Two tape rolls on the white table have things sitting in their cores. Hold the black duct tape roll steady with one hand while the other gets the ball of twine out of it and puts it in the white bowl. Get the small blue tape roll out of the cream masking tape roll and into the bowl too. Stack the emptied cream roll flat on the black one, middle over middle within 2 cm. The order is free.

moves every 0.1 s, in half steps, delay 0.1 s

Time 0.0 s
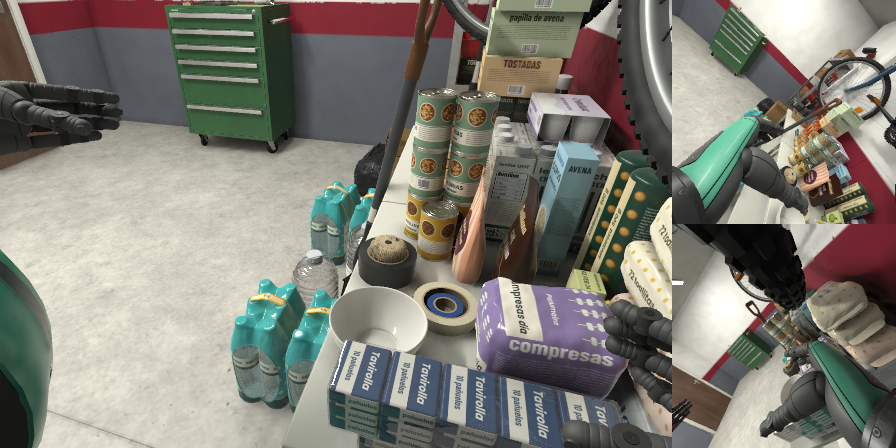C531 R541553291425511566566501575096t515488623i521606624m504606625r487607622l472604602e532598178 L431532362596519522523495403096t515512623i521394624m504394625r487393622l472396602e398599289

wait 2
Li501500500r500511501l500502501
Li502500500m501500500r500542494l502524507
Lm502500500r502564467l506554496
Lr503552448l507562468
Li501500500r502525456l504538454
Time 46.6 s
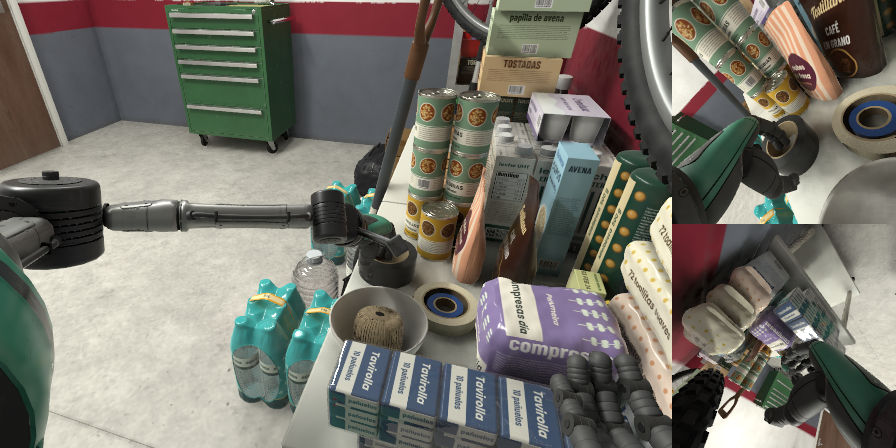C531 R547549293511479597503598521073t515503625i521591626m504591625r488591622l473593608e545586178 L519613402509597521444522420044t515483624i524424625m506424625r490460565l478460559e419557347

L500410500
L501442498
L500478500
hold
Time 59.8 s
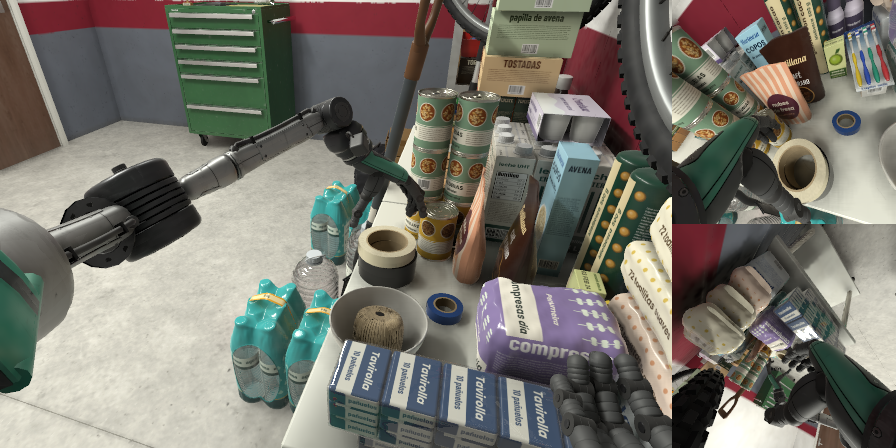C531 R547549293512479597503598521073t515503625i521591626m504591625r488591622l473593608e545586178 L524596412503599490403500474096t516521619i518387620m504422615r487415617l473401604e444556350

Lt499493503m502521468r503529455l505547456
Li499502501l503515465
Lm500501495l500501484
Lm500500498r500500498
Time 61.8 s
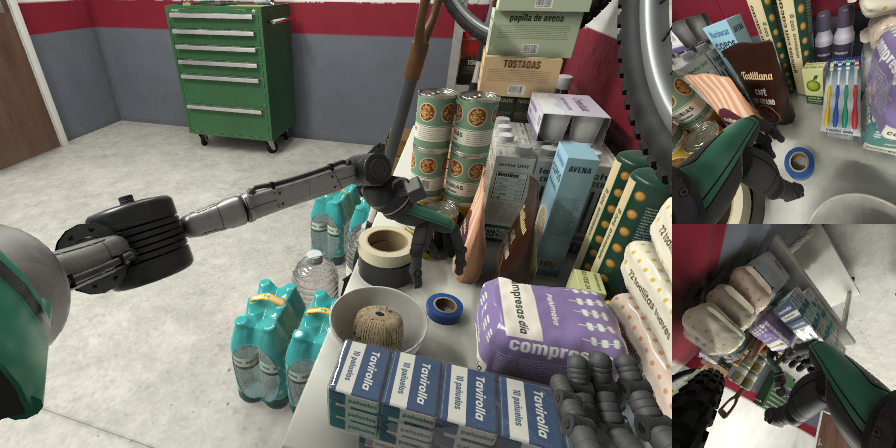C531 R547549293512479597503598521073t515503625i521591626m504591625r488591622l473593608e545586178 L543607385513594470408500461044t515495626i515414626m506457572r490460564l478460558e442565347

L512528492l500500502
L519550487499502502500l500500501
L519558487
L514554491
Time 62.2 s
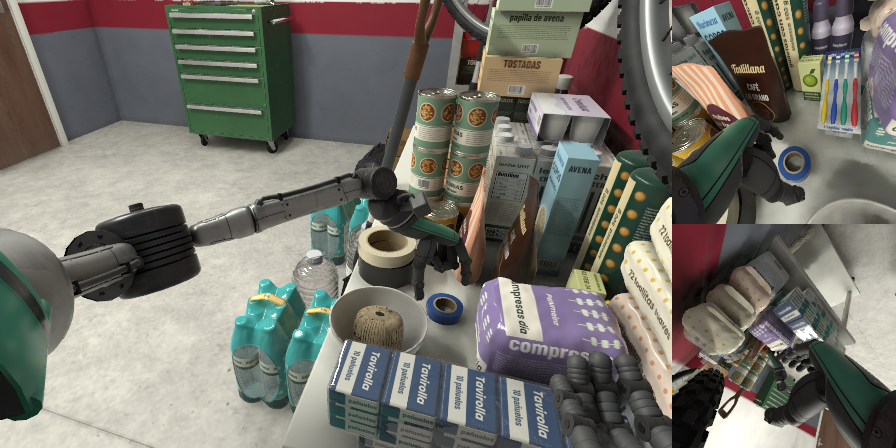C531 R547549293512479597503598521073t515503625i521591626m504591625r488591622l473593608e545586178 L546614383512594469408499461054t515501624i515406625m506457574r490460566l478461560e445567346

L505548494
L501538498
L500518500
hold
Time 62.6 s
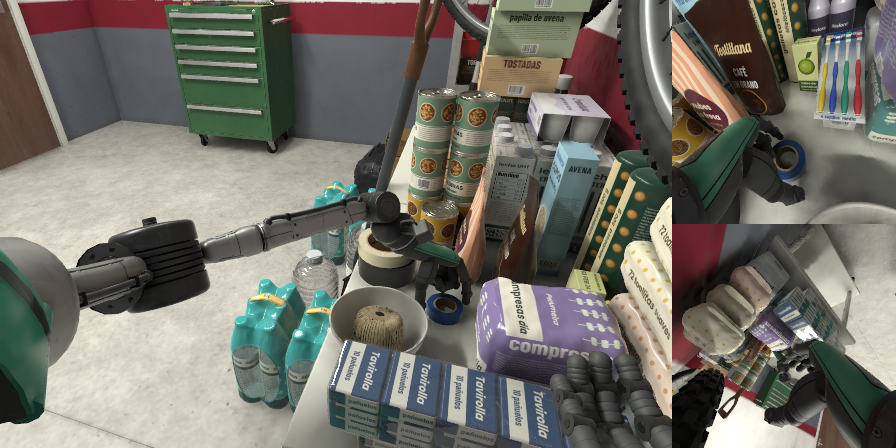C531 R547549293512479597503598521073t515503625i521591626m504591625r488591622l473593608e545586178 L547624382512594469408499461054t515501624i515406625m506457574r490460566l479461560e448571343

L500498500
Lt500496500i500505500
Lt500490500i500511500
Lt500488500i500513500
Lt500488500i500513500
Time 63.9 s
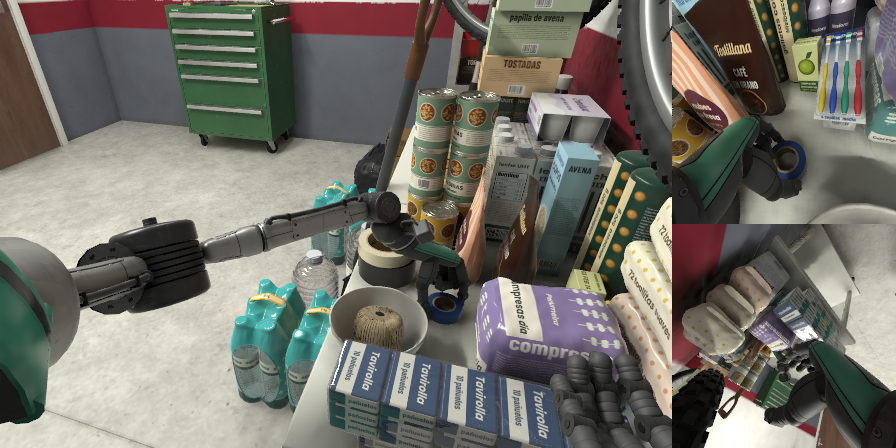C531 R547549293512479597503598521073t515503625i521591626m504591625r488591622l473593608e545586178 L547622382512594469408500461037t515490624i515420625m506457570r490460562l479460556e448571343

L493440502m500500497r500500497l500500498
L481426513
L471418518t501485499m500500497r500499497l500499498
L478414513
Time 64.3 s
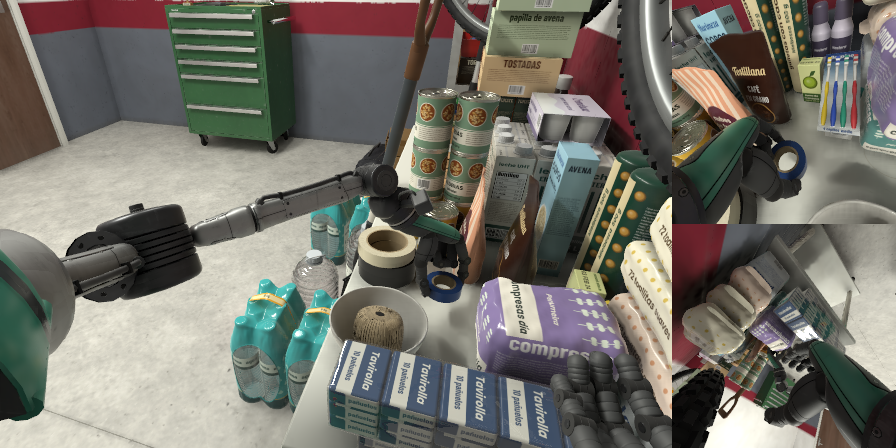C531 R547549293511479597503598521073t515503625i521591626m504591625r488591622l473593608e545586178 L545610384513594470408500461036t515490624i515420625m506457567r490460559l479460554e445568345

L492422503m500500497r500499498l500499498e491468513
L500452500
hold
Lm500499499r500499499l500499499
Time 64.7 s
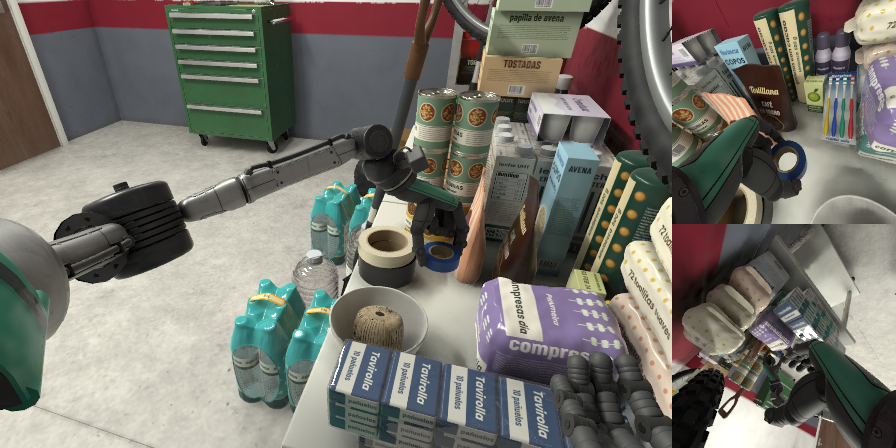C531 R547549293512479597503598521073t515503625i521591626m504591625r488591622l473593608e545586178 L543597385513594470408500461037t515490624i515420625m506457564r490459557l478459551e442562348

hold
L497498497503502500500
L491498492510506501500
L482496490520510501500
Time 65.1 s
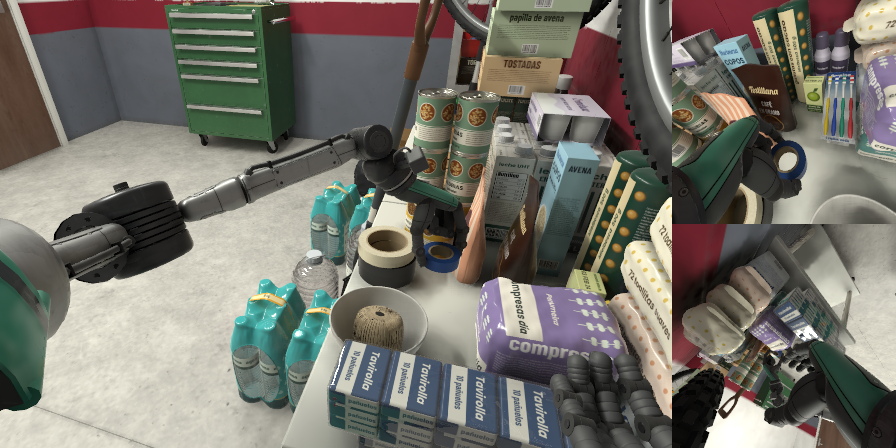C531 R547549293512479597503598521073t515503625i521591626m504591625r488591622l473593608e545586178 L542597384512595471407500462037t515490624i515420625m506456563r490458556l478458551e442562348

L476496485527516502500
L473496482531518504500
L472496481531520504500
L470496482531520504500
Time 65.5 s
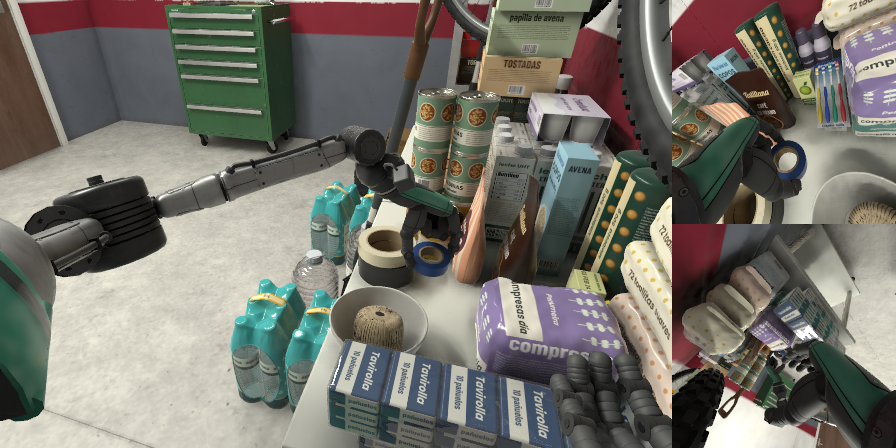C531 R547549293511479597503598521073t515503625i521591626m504591625r488591622l473593608e545586178 L537596382508599489404505473037t515490624i515420625m506456563r490458556l478458551e434560349

L470496482533520502500
L472496481534520503500
L472496481533520505500
L470498482531520504500
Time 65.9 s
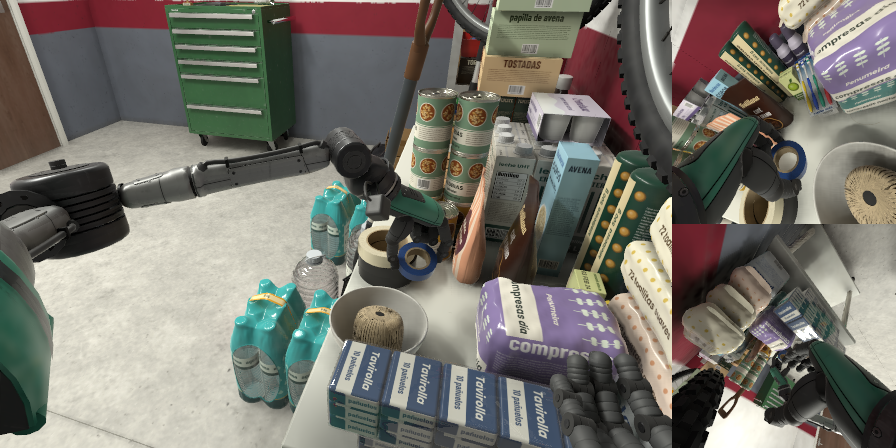C531 R547549293511479597503598521073t515503625i521591626m504591625r488591622l473593608e545586178 L531596379506599512401507489037t515490624i515420625m506456563r490458556l478458551e425555349

L470498482531520504500
L470498482533520502500
L470498482533520502500
L469498481531520504500t500484498m500499500r499499500
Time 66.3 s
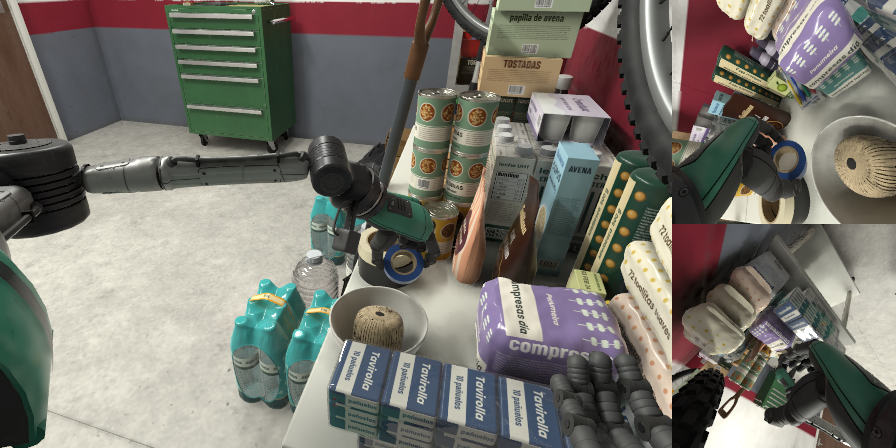C531 R547549293511479597503598521073t515503625i521591626m504591625r488591622l473593608e545586178 L525595377507594535400506505037t515490624i515420625m506456563r490458556l478458551e416548348

L469500484531518504500
L471508485529516504500
L478528489521512503500
L487544491514508502500
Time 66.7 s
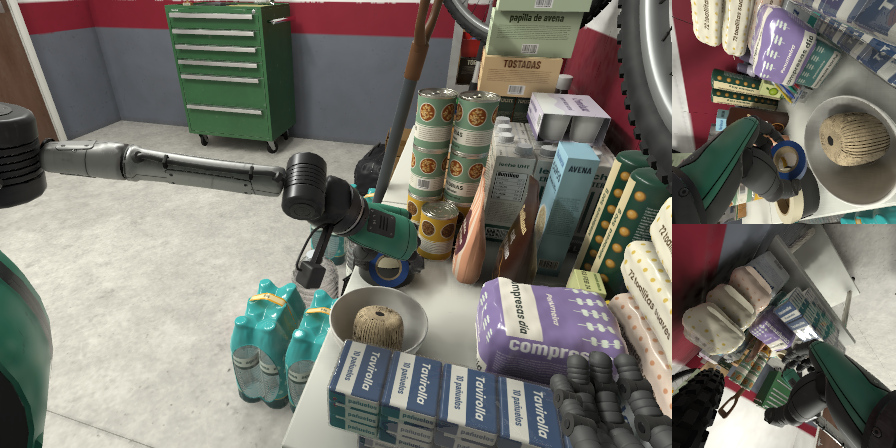C531 R547549293511479597503598521073t515503625i521591626m504591625r488591622l473593608e545586178 L519596374511584553402501518037t515490624i515420625m506455563r489457556l478458551e409538347

L494550492
L498544493
L498538493
L497530492
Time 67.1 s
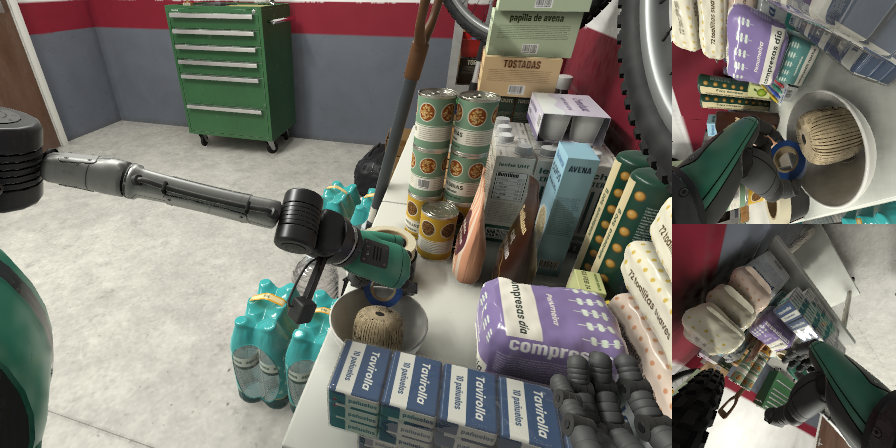C531 R547549293512479597503598521073t515503625i521591626m504591625r488591622l473593608e545586178 L518606373512582556402500521037t515490624i515420625m506455563r489457556l478458551e409539347

L496526489
L498520490t501490500i501510499
L500510494t500498500i500502500
Lt500501500i500499500
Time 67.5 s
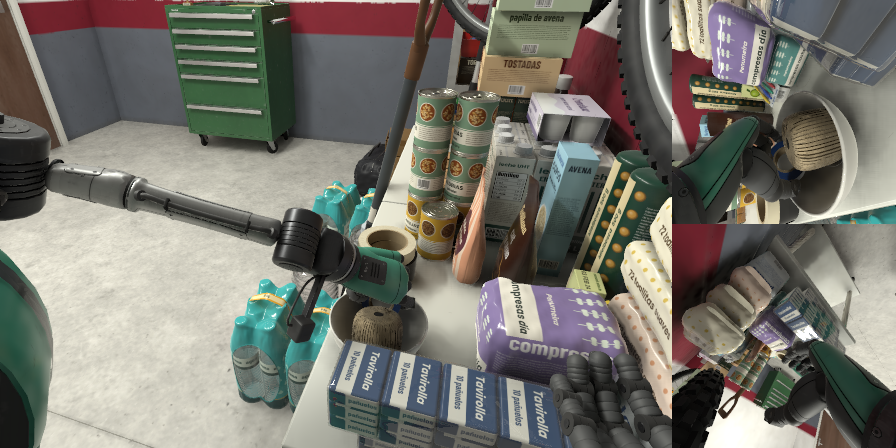C531 R547549293511479597503598521073t515503625i521591626m504591625r488591622l473593608e545586178 L518611371511582556402500521038t514490624i515420625m506455563r489457556l478458551e410541347

Lt500501500i500498500
Lt500502500i500498500
Lt500502500i500498500
Lt500506500i500493500m500501503r500501502l500501501
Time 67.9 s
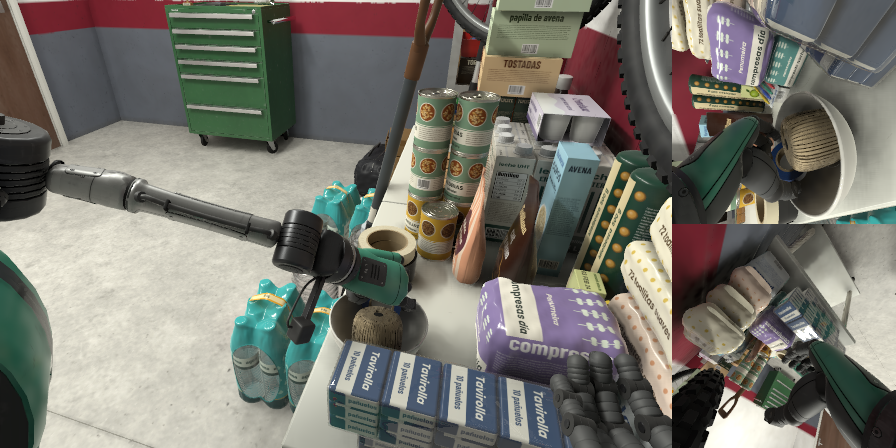C531 R547549293512479597503598521073t515503625i521591626m504591625r488591622l473593608e545586178 L518611371512582556402500521041t513492624i515417625m506455563r489457556l478458551e410541347

Lt501504500m500501507r501503503l501503503
Lm500502507r500502506l501503504
Lt501501500i500496500m500501507r500501504l500500504
Lt501501500i500496500m500500505l500500503
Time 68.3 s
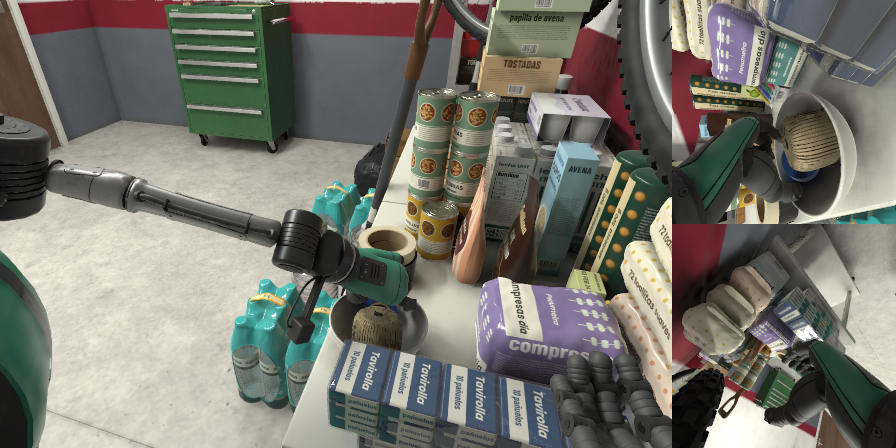C531 R547549293512479597503598521073t515503625i521591626m504591625r488591622l473593608e545586178 L518611371512582556402500521046t514496624i515413626m506457570r490460560l478461554e410541347

Li500495500r500500502
Lr500500502l501500502
Lm500500501r500500502
Li500497499r500500502l501500502
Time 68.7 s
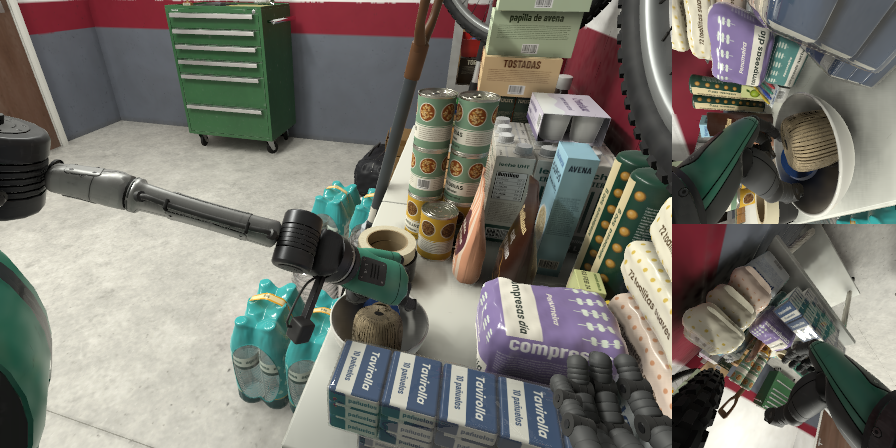C531 R547549293512479597503598521073t515503625i521591626m504591625r488591622l473593608e545586178 L518611371512582556402500521048t515496624i515411626m506456574r490460563l478460557e410541347

L502494501r500500502
L502474507r500500502
L502452510l500500501
L498438511497502500500
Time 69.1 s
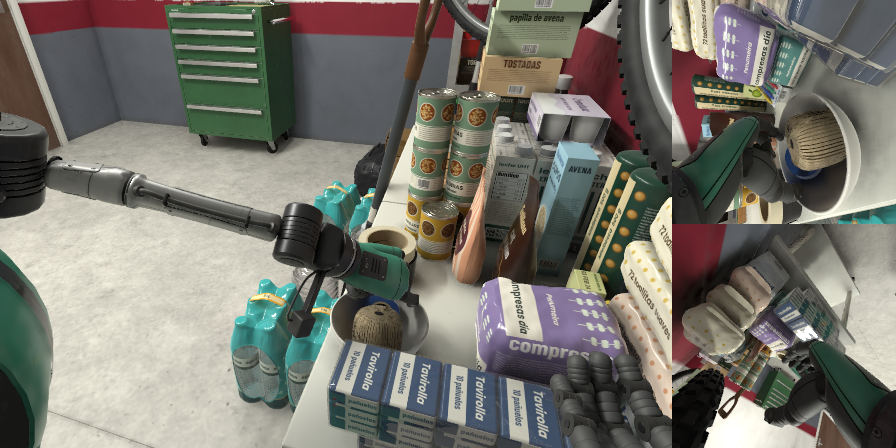C531 R547549293512479597503598521073t515503625i521591626m504591625r488591622l473593608e545586178 L518607372512582556402500521049t515497624i515409625m506456574r490460565l479460559e409541347

L492438512492502501500i500501500l500501501
L483436517483500504500i500502500
L473438516476498506500
L467438516468500506500
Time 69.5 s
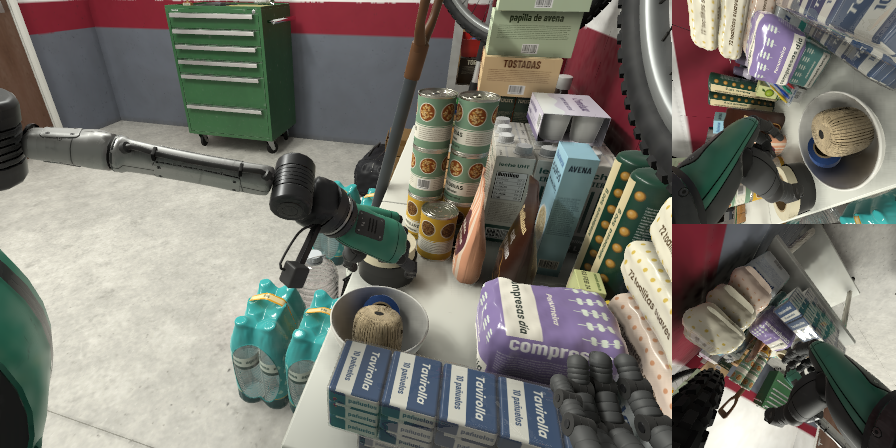C531 R547549293511479597503598521073t515503625i521591626m504591625r488591622l473593608e545586178 L516595374510586549402500521049t515497624i515409625m506456574r490460566l478461560e407533346

L464440517465500507500e485478490
L466446515465500507500e488490492
L470452511471500506500
L477462509478500504500
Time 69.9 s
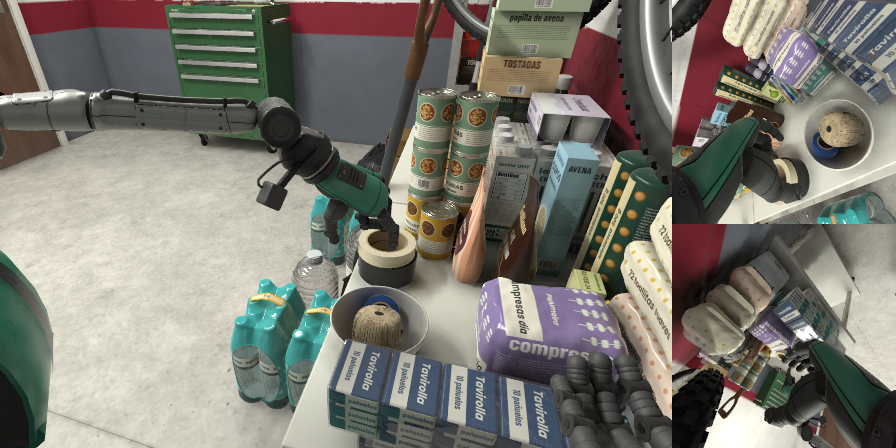C531 R547549293511479597503598521073t515503625i521591626m504591625r488591622l473593608e545586178 L508583377506596528402500521048t515497624i515410625m506456574r490460566l478461560e404527343

L483474504483500504500
L492488503
hold
L500500500
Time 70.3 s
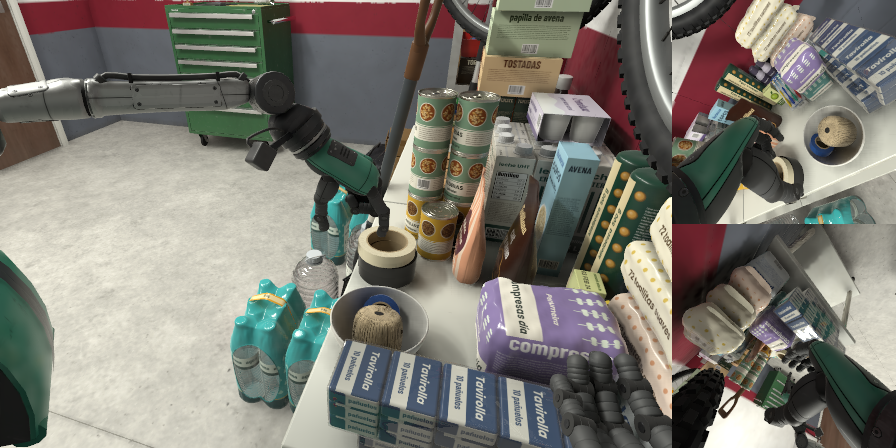C531 R547549293511479597503598521073t515503625i521591626m504591625r488591622l473593608e545586178 L505579378504598519402500521048t515497624i515410625m506456574r490460566l478461560e404527343

hold
hold
hold
hold
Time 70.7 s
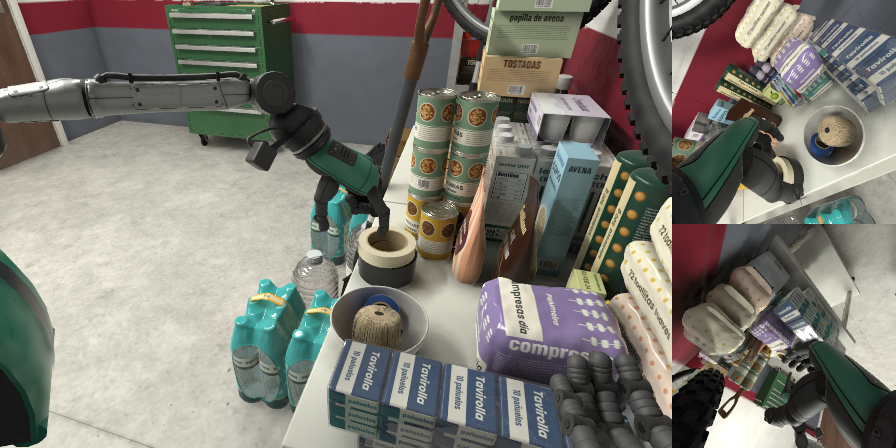C531 R547549293511479597503598521073t515503625i521591626m504591625r488591622l473593608e545586178 L505579378504598519402500521048t515497624i515410625m506456574r490460566l478461560e404527343

hold
hold
hold
hold
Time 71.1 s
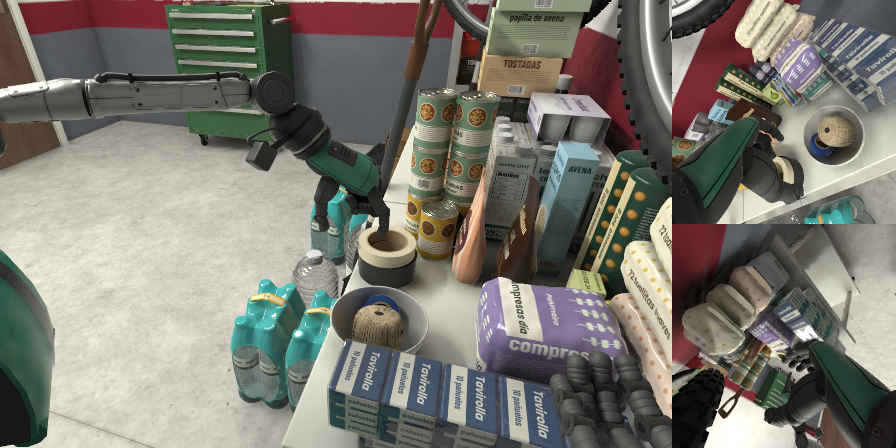C531 R547549293511479597503598521073t515503625i521591626m504591625r488591622l473593608e545586178 L505579378504598519402500521048t515497624i515410625m506456574r490460566l478461560e404527343

done
